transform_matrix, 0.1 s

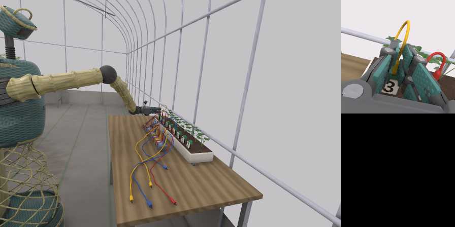R 1041 130 148, 100 -5 -1, -5 -100 0, 10. Base. Camera 486 -1358 498, 40 89 -23, 92 -39 10
matrix: 0.009 -0.049 0.999 1.041 -0.004 -0.999 -0.049 0.130 1.000 -0.004 -0.009 0.148; gripper: 0.010
base: 0.000 0.000 0.000

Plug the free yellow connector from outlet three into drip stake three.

matrix: 0.001 -0.049 0.999 1.041 -0.003 -0.999 -0.049 0.130 1.000 -0.003 -0.001 0.151; gripper: 0.022
